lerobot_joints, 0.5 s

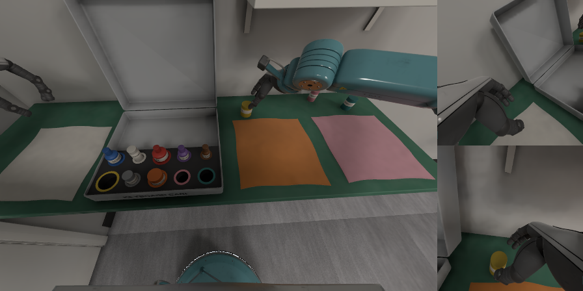R joints 114 44 -94 110 -126 63 -76, 647 -119 73, 15 45 -88, 95 -31 0, 58, tips 15 10 125, 22 83 125, 4 84 125. L joints 101 89 -61 102 101 -73 9, 524 437 152, -3 -21 -98, -99 15 0, 43, tips 15 -18 124, 21 -76 126, 4 -76 126. Torso joints 115. Base. Camera 235 0 374, 59 0 -81, 0 -100 0
{"right_j1.pos": 113.8, "right_j2.pos": 43.6, "right_j3.pos": -94.3, "right_j4.pos": 109.5, "right_j5.pos": -126.2, "right_j6.pos": 62.6, "right_j7.pos": -75.8, "right_grip.pos": 61, "right_thumb_x.pos": 15.0, "right_thumb_y.pos": 10.3, "right_thumb_z.pos": 124.6, "right_index_x.pos": 21.6, "right_index_y.pos": 83.2, "right_index_z.pos": 125.4, "right_middle_x.pos": 3.8, "right_middle_y.pos": 83.9, "right_middle_z.pos": 125.2, "left_j1.pos": 100.8, "left_j2.pos": 88.8, "left_j3.pos": -60.6, "left_j4.pos": 101.7, "left_j5.pos": 101.2, "left_j6.pos": -72.6, "left_j7.pos": 9.3, "left_grip.pos": 45, "left_thumb_x.pos": 14.8, "left_thumb_y.pos": -17.9, "left_thumb_z.pos": 124.1, "left_index_x.pos": 21.2, "left_index_y.pos": -76.3, "left_index_z.pos": 125.8, "left_middle_x.pos": 3.8, "left_middle_y.pos": -76.0, "left_middle_z.pos": 125.5, "t1.pos": 115.0, "forward.pos": 0.0, "left.pos": 0.0, "turn_left.pos": 0.0}

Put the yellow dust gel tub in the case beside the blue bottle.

{"right_j1.pos": 112.6, "right_j2.pos": 42.6, "right_j3.pos": -94.6, "right_j4.pos": 109.1, "right_j5.pos": -127.9, "right_j6.pos": 62.3, "right_j7.pos": -74.6, "right_grip.pos": 61, "right_thumb_x.pos": 15.0, "right_thumb_y.pos": 10.1, "right_thumb_z.pos": 124.6, "right_index_x.pos": 21.6, "right_index_y.pos": 83.4, "right_index_z.pos": 125.4, "right_middle_x.pos": 3.8, "right_middle_y.pos": 84.0, "right_middle_z.pos": 125.2, "left_j1.pos": 100.8, "left_j2.pos": 88.8, "left_j3.pos": -60.6, "left_j4.pos": 101.7, "left_j5.pos": 101.2, "left_j6.pos": -72.6, "left_j7.pos": 9.3, "left_grip.pos": 45, "left_thumb_x.pos": 15.0, "left_thumb_y.pos": -17.6, "left_thumb_z.pos": 124.1, "left_index_x.pos": 21.2, "left_index_y.pos": -76.3, "left_index_z.pos": 125.8, "left_middle_x.pos": 3.8, "left_middle_y.pos": -76.0, "left_middle_z.pos": 125.5, "t1.pos": 115.0, "forward.pos": 0.0, "left.pos": -0.2, "turn_left.pos": 0.0}
